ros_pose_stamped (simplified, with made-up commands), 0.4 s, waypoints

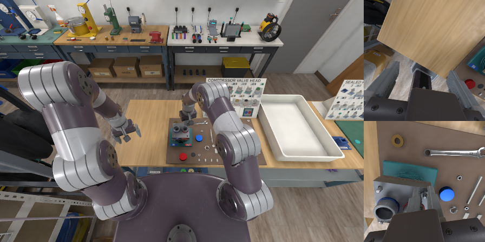R 502 -34 127, -1 0 -100, 33 -94 0, 14. L 352 282 215, 1 0 -100, 37 -93 0, 94. Base. Head 0 55. Camera 15 2 852, 57 0 -82, 0 -100 0
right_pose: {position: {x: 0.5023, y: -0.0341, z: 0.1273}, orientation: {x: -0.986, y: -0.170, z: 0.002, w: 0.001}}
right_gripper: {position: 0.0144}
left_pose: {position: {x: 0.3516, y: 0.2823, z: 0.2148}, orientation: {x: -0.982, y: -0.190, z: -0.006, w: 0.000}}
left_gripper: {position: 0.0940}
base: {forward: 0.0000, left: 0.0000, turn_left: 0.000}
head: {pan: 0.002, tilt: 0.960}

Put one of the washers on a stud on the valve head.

right_pose: {position: {x: 0.5024, y: -0.0342, z: 0.1274}, orientation: {x: -0.985, y: -0.170, z: 0.006, w: 0.001}}
right_gripper: {position: 0.0294}
left_pose: {position: {x: 0.3516, y: 0.2824, z: 0.2148}, orientation: {x: -0.982, y: -0.190, z: -0.006, w: 0.000}}
base: {forward: 0.0001, left: -0.0002, turn_left: 0.000}
head: {pan: 0.000, tilt: 0.960}
